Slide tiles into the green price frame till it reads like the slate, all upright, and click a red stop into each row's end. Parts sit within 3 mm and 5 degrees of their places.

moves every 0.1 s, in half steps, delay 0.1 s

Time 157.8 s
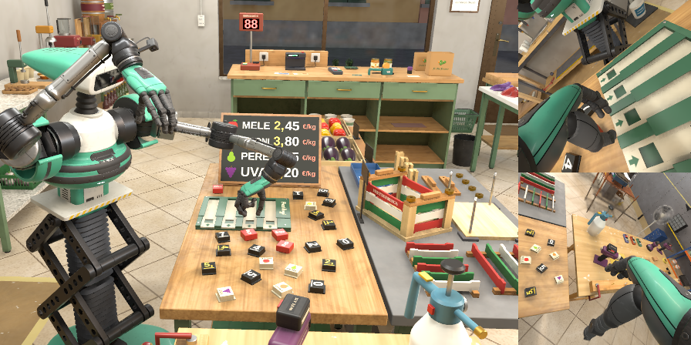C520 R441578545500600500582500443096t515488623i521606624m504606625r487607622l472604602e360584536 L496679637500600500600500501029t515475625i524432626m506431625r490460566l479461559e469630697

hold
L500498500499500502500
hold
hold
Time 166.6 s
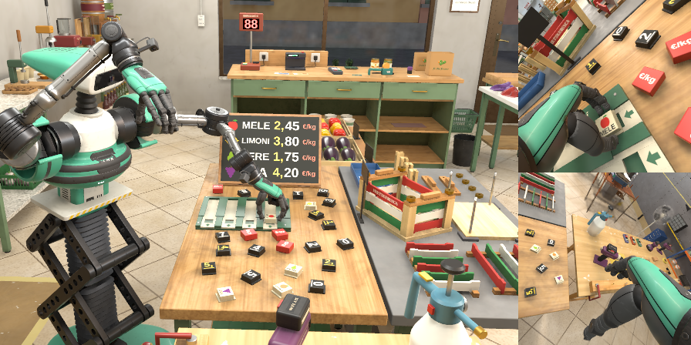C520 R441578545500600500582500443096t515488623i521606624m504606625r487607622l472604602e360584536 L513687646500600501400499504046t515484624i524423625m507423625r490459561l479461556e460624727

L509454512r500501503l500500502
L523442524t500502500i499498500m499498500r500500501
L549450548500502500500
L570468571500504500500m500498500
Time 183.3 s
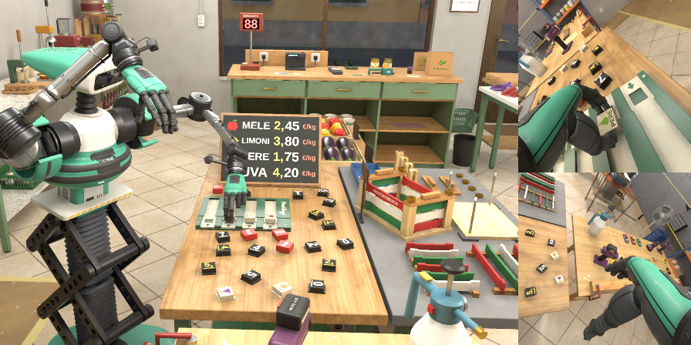C520 R441578545500600500582500443096t515488623i521606624m504606625r487607622l472604602e360584536 L477687652497599490501510599043t514481624i524424625m506423625r490458556l478459551e440615749

L500500504r500501505e497502505
L502496497t501501500
Lr500500502l500500502
Lr500500502
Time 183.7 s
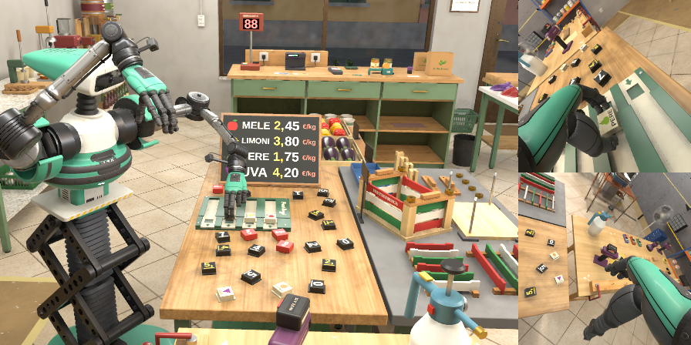C520 R441578545500600500582500443096t515488623i521606624m504606625r487607622l472604602e360585536 L477687654497599490501510599048t515484624i524422625m506421625r490460562l479461556e439616750

Lr500500502l500500502
Lr500500502l500500502
L498498499r500500502
L498486499
L502472501500498500500
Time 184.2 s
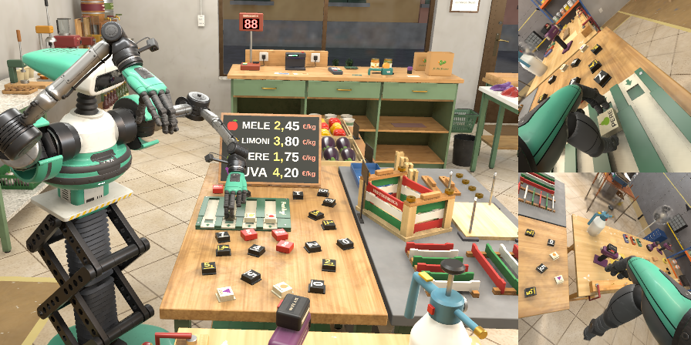C520 R441578545500600500582500443096t515488623i521606624m504606625r487607622l472604602e360585536 L477687654497599490501510599049t515485624i524422625m506421625r490460566l478461559e439616750

L510454499501488498500
L523444497501476498500t500501500i500499500m500499500
L551450492502462501500
L578464488502452501500
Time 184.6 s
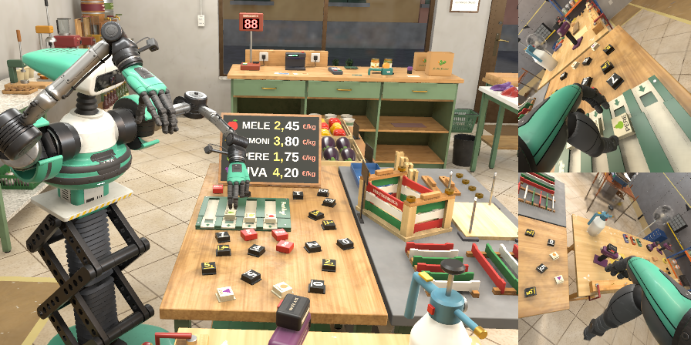C520 R441578545500600500582500443096t515488623i521606624m504606625r487607622l472604602e360585536 L481677654499600490489509599050t515485624i524421625m506421625r490460566l478461559e437614751

L593478485502446501500
L597488486504446500500
L597496486504446500500
L597498486503446499500e547508460
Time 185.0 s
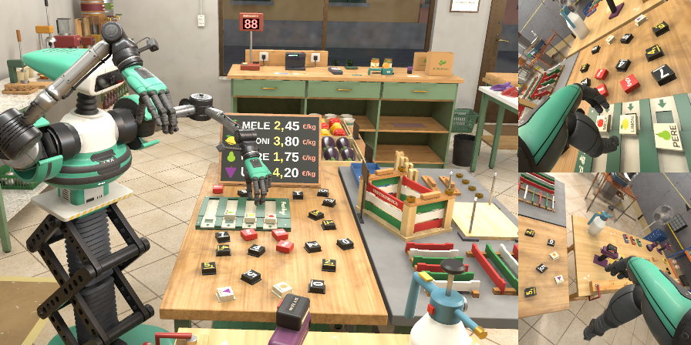C520 R441578545500600500582500443096t515488623i521606624m504606625r487607622l472604602e360585536 L501673651501600493452506587050t515486624i524421625m506420625r490460566l478461559e443616747

L597498483503446499500e548504456
L597498483503446499500e551502446
L597502486503446502500e549506440
L599502487503446502500e549506433
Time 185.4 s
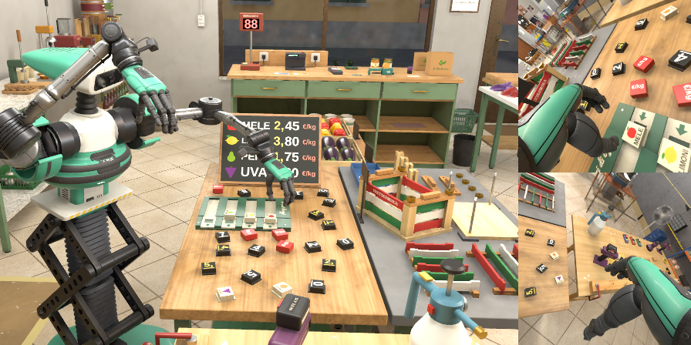C520 R441578545500600500582500443096t515488623i521606624m504606625r487607622l472604602e360584536 L522673648502600496421504561050t515486624i524421625m506420625r490460566l478461559e454617737

L597504486503446502500e549504424
L597504483503446499500e547504416
L597508483503446499500
L596510485503446502500
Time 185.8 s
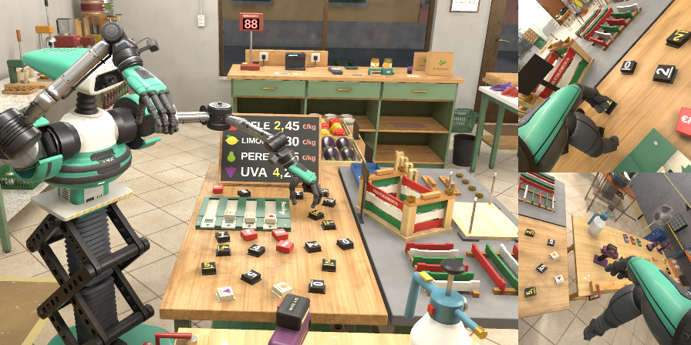C520 R441578545500600500582500443096t515488623i521606624m504606625r487607622l472604602e360585536 L543673644501600498403502526050t515486624i524421625m506420625r490460566l478461559e464618721

L582518489503452502500
L568520490502460501500
L545520493500472500500
L525514496501484498500
